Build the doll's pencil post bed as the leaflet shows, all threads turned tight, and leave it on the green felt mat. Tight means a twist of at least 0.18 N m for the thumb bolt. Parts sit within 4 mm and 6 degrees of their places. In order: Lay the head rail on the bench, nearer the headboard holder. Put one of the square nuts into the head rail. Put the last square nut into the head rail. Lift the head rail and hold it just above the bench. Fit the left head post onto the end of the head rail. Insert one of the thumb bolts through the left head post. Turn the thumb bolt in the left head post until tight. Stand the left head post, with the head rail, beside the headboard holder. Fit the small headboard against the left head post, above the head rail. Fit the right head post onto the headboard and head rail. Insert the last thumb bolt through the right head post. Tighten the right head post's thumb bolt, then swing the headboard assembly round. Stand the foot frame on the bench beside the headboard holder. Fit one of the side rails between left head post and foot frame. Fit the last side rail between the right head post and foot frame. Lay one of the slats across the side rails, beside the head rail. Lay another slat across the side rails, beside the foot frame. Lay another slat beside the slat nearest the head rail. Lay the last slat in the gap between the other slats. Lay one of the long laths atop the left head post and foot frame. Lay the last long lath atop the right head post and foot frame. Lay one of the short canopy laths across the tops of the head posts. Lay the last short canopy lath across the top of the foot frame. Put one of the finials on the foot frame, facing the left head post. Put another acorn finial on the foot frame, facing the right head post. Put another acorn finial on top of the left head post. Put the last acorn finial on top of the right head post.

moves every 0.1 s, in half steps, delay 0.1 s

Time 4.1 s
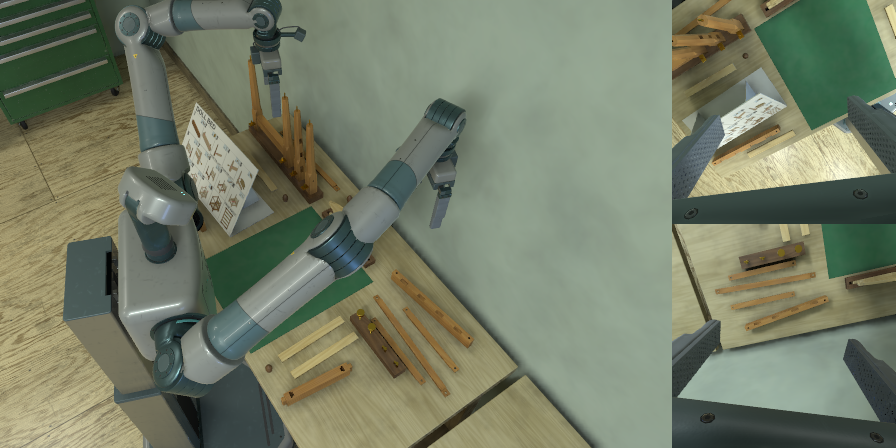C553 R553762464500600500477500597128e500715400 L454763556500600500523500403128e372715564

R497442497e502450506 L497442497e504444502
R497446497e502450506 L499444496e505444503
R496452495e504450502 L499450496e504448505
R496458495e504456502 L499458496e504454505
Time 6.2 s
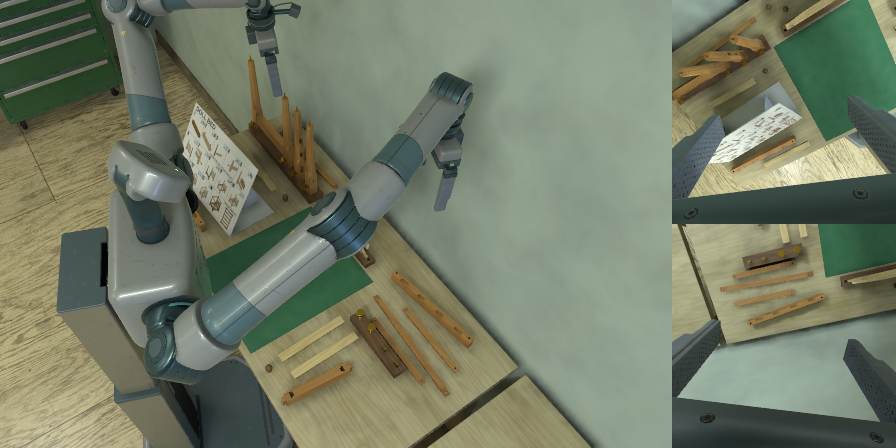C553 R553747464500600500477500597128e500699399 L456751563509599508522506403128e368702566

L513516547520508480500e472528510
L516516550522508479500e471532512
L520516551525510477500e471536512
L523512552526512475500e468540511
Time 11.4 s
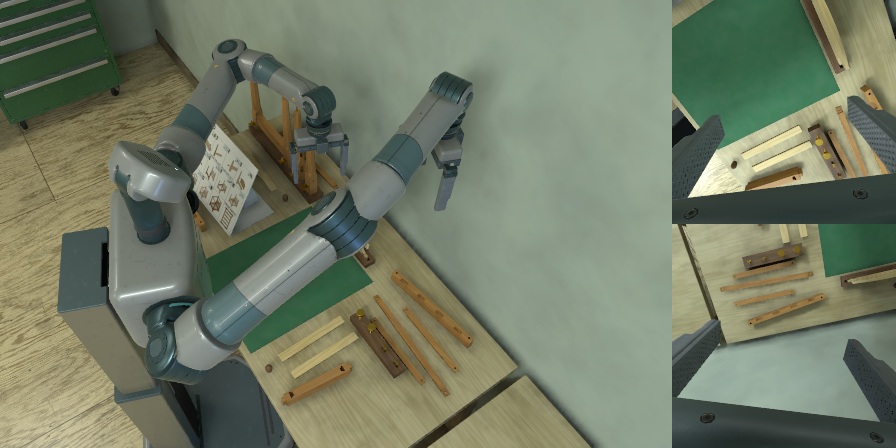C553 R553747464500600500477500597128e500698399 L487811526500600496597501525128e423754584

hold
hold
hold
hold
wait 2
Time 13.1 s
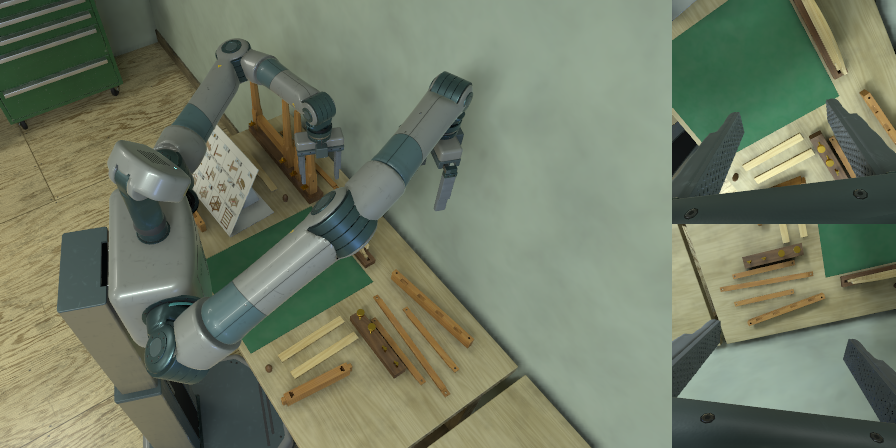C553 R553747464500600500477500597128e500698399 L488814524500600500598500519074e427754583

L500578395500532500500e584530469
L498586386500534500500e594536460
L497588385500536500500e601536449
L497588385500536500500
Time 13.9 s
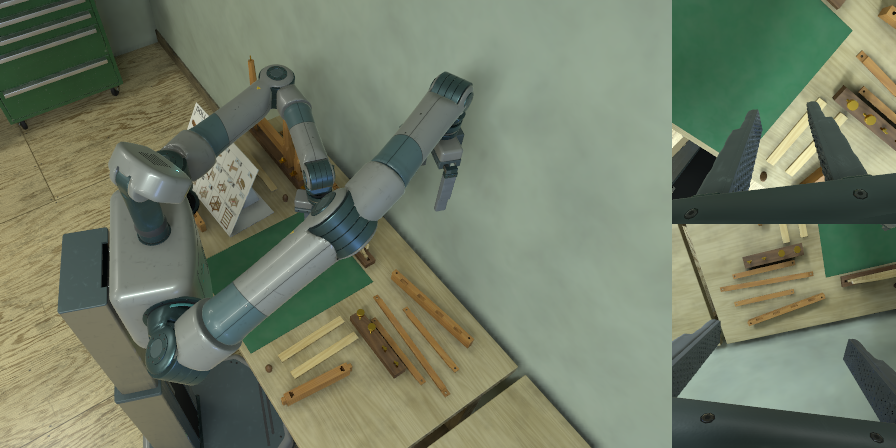C553 R553747464500600500477500597128e500699399 L488841491500600500598500482047e457766568

L499588383500534500500
L499588383499534498500
L499590383499536498500e572568405
L498590386499536498500e565566398
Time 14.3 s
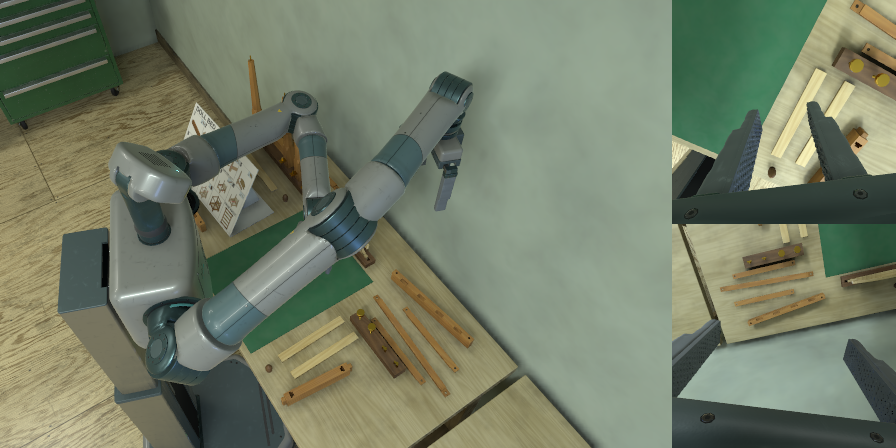C553 R553747464500600500477500597128e500699399 L488856472500600501593500463047e472777554

L498588386499536498500
L497588385499536498500
L500588385499536498500
L500588385500536500500
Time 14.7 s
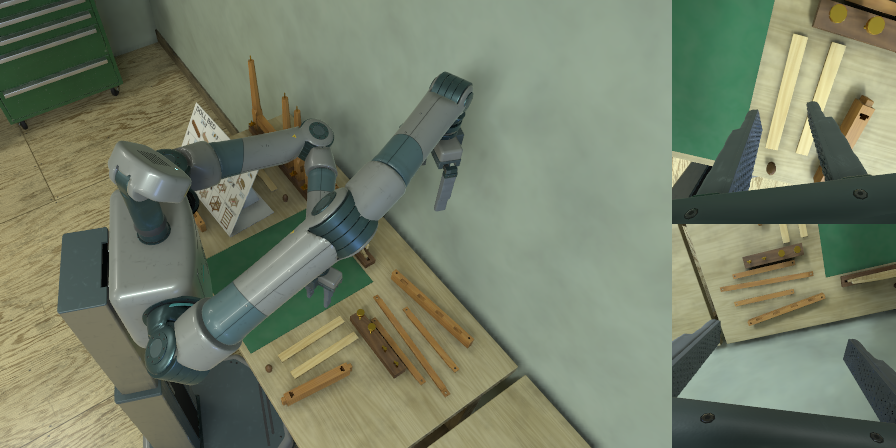C553 R553747464500600500477500597128e500698399 L488870454500600500584500445047e482788536

L500588385500536500500
L498588386499534498500
L498588386499534498500
L497588388499534498500
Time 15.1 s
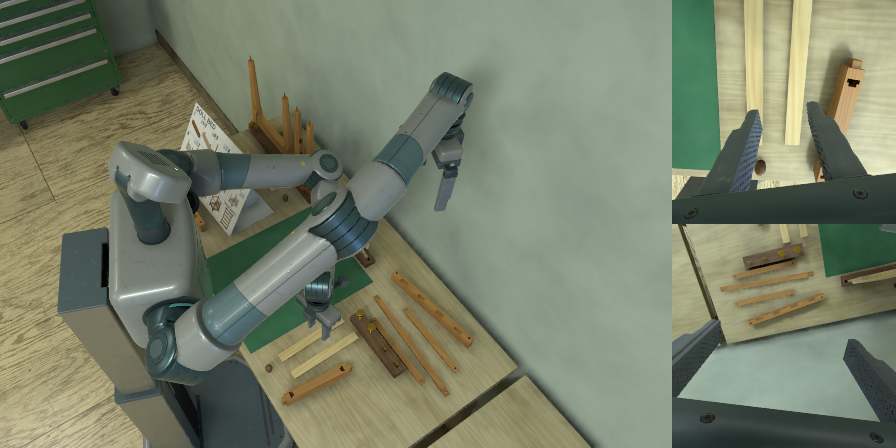C553 R553747464500600500477500597128e500698399 L489885435500600501571501429047e488799517

L498584392499534498500
L498574405499530498500
L498562420499526498500
L498546439499520498500
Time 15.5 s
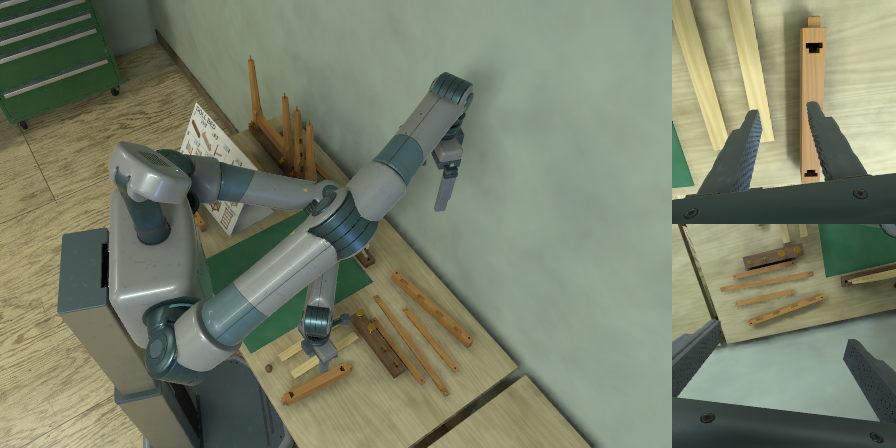C553 R553747463500600500477500597128e500698399 L489900418500600501556500417047e490808499

L498534454499514498500
L498520473499508498500
hold
hold
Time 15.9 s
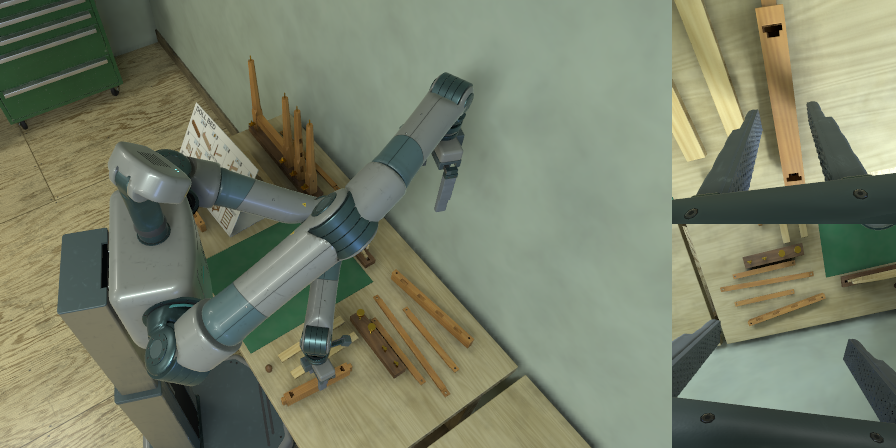C553 R553747463500600500477500597128e500698399 L488906409500600500548500412047e489812489

hold
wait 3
L500498503
hold
hold
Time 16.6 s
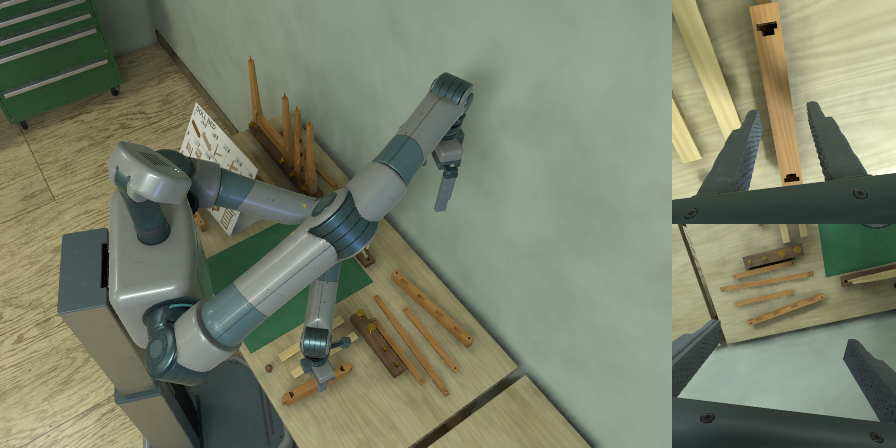C553 R553747463500600500477500597128e500698399 L489907409501600500548500412047e489812489

hold
L497510503
L497524503
L495542504
L494552502
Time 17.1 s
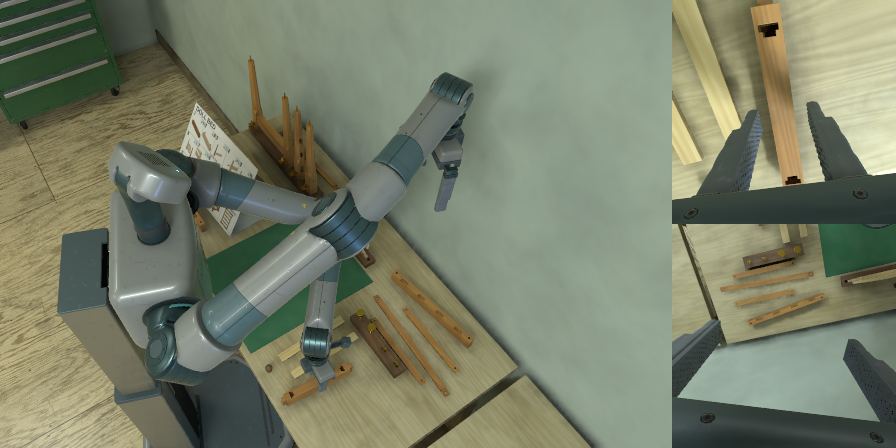C553 R553747463500600500477500597128e500698399 L489908409501600500548500412047e489813489

L496550501
L497538500
L498522501
L497510500
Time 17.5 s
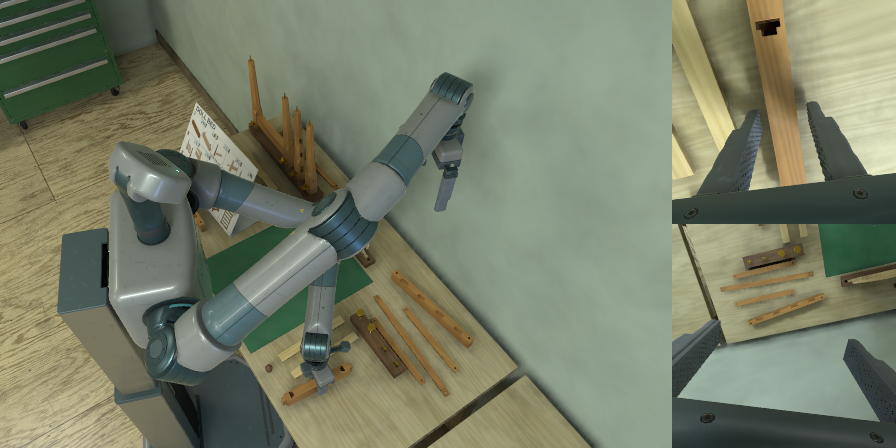C553 R553747463500600500477500597128e500698399 L488916410500600500548500412047e486817488

hold
L498500501500500500460
L497498500500500500460
L497498500500500500469
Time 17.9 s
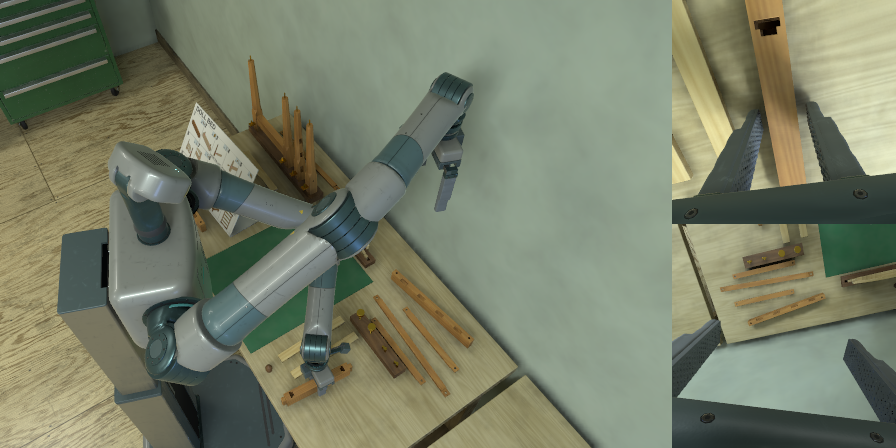C553 R553747463500600500477500597128e500698399 L488918410501600500548500412031e486818488

hold
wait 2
R496514495500498500460 L498486501
R495534491500498500460 L497470503500502500500
R494560484500496500460 L493446519500506500500
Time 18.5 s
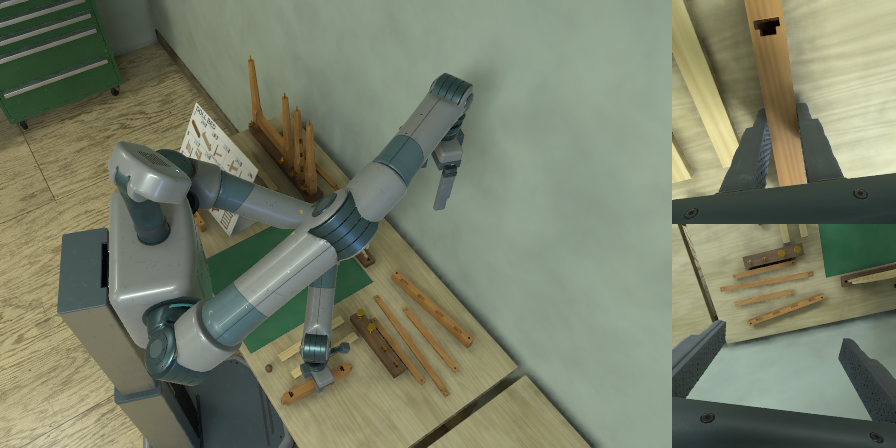C553 R553748463500600500476500597102e500698399 L488917410500600500548500412026e486818488

R495584478500494500460 L484432540500514500500
R494606471500494500462 L474432574500524500500
R493622470502492499500e533522443 L466442602500534500500
R491630468502492499500e533526446 L458454621500540500500
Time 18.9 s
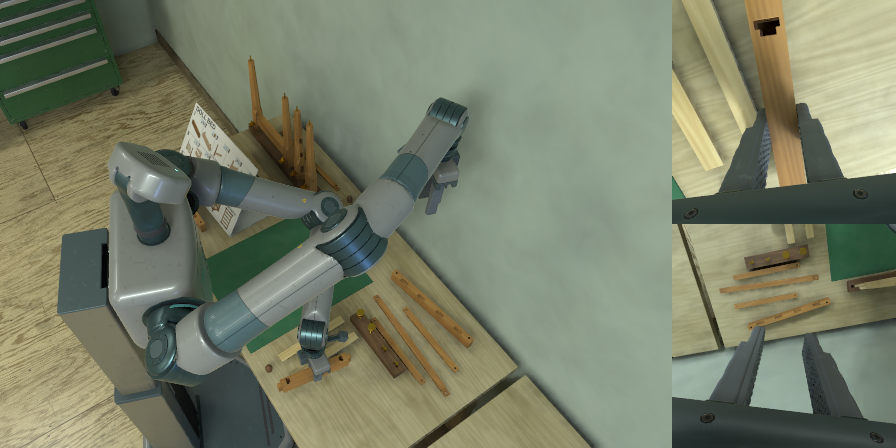C553 R553762459500600500473500596040e504699391 L486907417501600499540499408026e489812495

R490634467500490500500e535534452 L453464631501542502500
R490636467500490500500e538540458 L452472635501544502500
R490636464500490500500e538546465 L452478635503544500500
R493636464500490500500e537550469 L453484634501544502500
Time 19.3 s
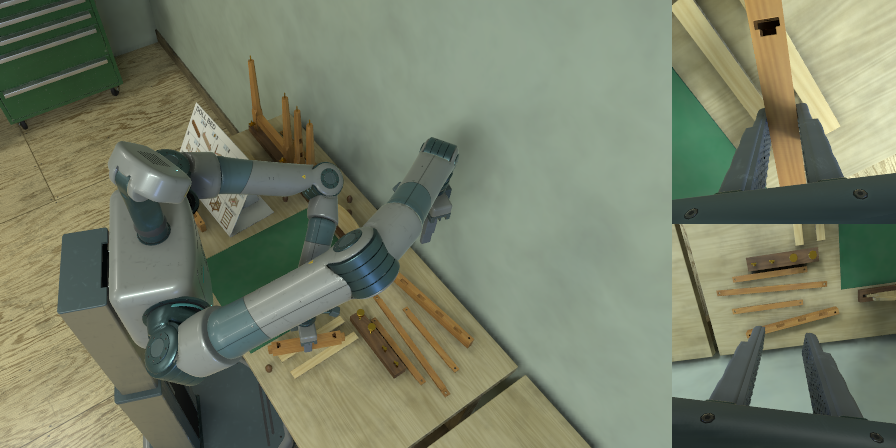C553 R552784454500600500468500595040e509703382 L479901438501600499517499401026e488803514

R493636464501492502500e536554475 L452490635501544502500
R493636464501492502500e544570471 L452496635501544502500e449460619
R492636465500492500500e547582468 L452500635502544499500e428478626
R492638465500490500500e545586473 L450506633500544500500e402500635
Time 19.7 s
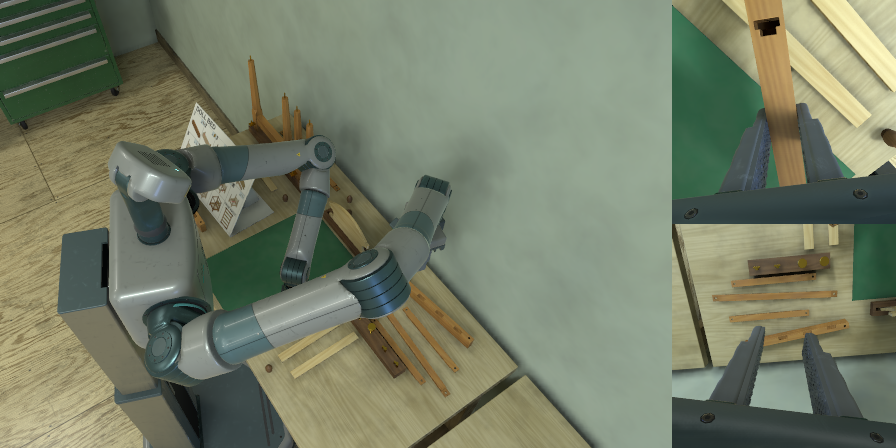C553 R551807449500600500464500593040e514711376 L472900460501600499492499400026e482795533

R492638465500490500500e540584476 L453510634500544500500e377514640
R493636464500490500500e541594474 L453518634500544500500e361520633
R492636462500490500500e538598473 L453526631502544499500e356516621
R492636462502492499500e533600477 L454534628502542499500e361508602
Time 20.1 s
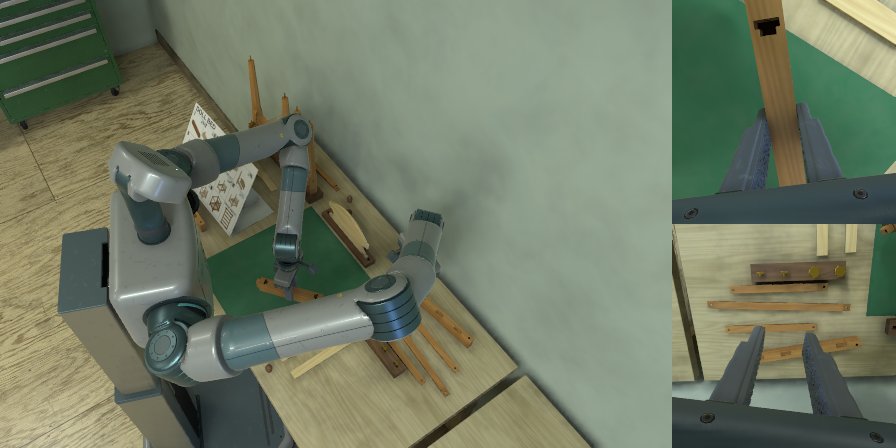C553 R551830443500600500459500591040e521724372 L464902482500600498467499406026e464796555

R493638461502490499500e531608474 L457540620502540499500e368506585
R495636463502492499500e526608478 L464538603502534499500e392498565
R495636463500490500500 L470536583502528499500
R495636463500492500500e517608483 L480534556503520500500
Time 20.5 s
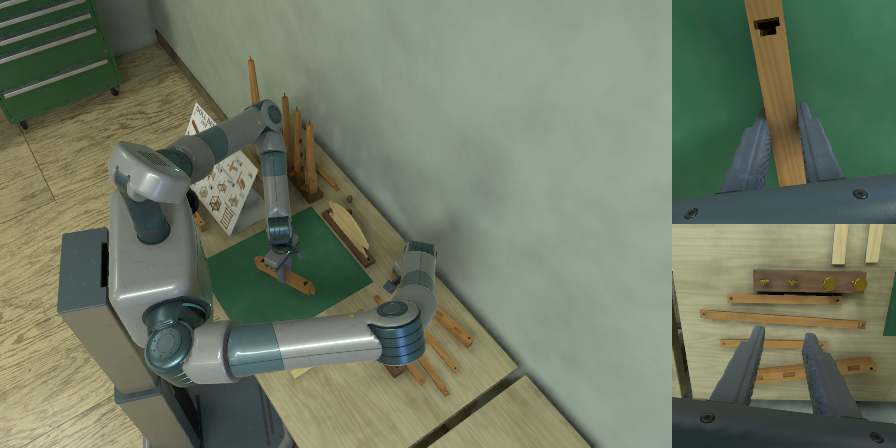C553 R550852438500600500454500589040e526740367 L458909501501600499448499415026e442797571

R495638463500490500500e513616481 L489534533
R495638463502490499500 L493532514
R495638463502490499500 L498526504500502500500
R493634464502492499500e498618486 L497516500
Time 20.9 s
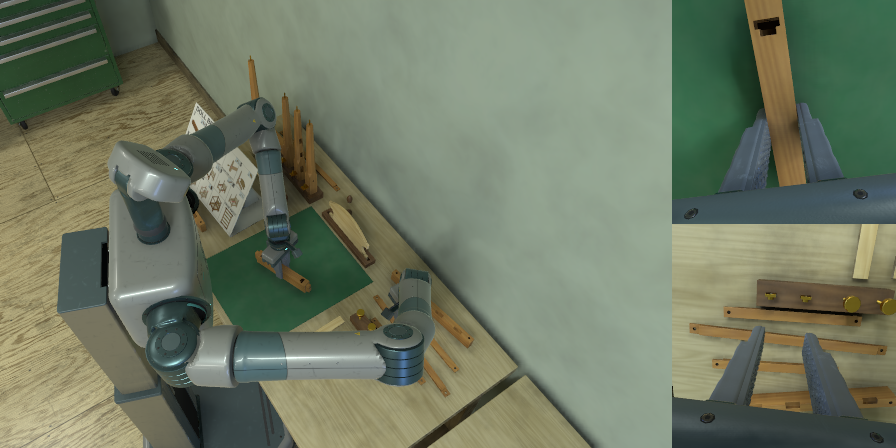C553 R549875432499600500449500586040e529758364 L456915507500600499442500418026e437797574

R492628465500492497500e494614487
R493612470500492497500
R495594473
R498572479500496500500
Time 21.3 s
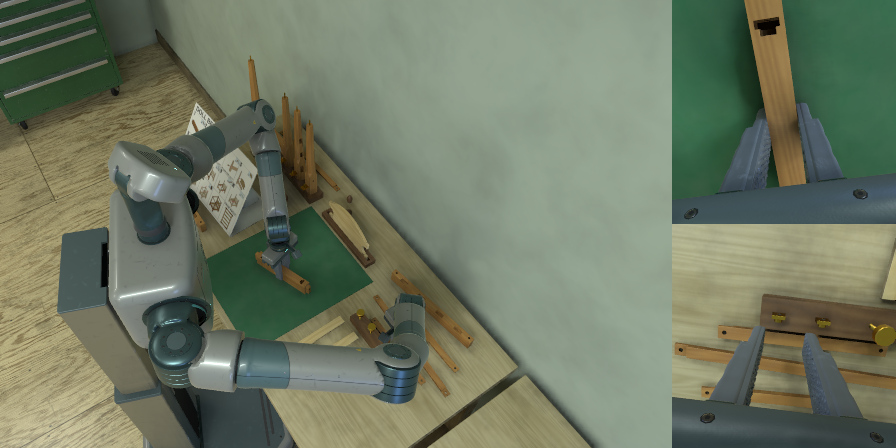C553 R548896427500600500445500584040e528775362 L456917507500600499442499419026e437799573

R497554484500496500500
R497532490
R498516494
hold
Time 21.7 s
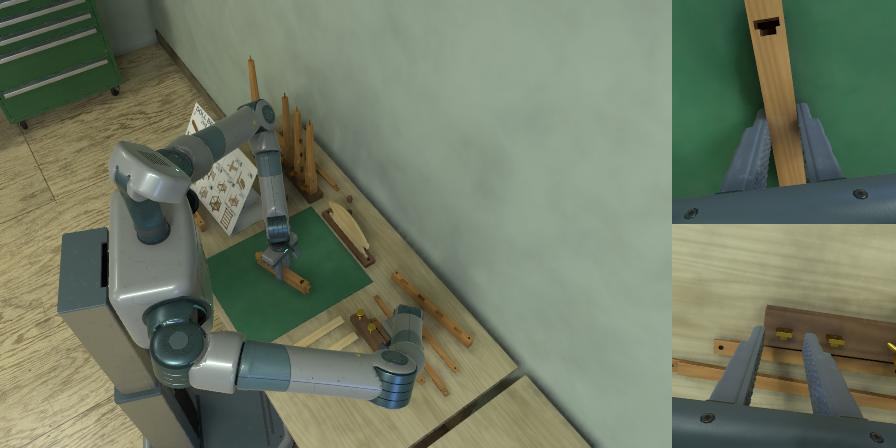C553 R548905425500600500443500582040e527783362 L456917507500600499442499419026e437799573

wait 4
R497496497 L499498496
R496496495
hold
hold
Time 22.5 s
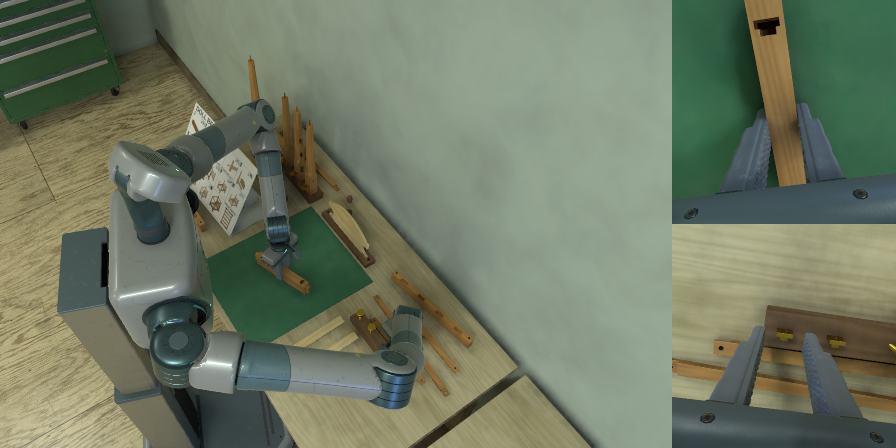C553 R548905424500600500443500582040e527783361 L456917507500600499442499419026e437799573

hold
R497504500 L499498498500500500522
R498512501 L499496498
R498524501 L499486498
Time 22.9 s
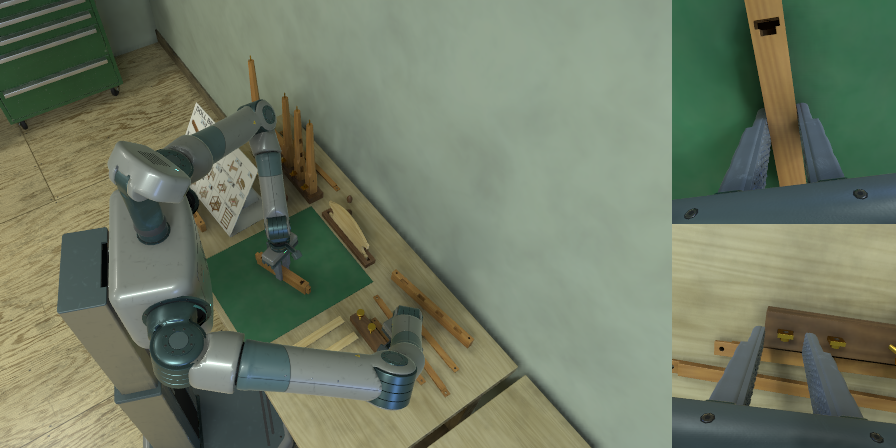C553 R548905424500600500443500582040e527783361 L456917507500600499442499419039e437799573

R498532501 L499474498
R498530501 L499454498
R498522501 L499442498
R499512498 L497444497
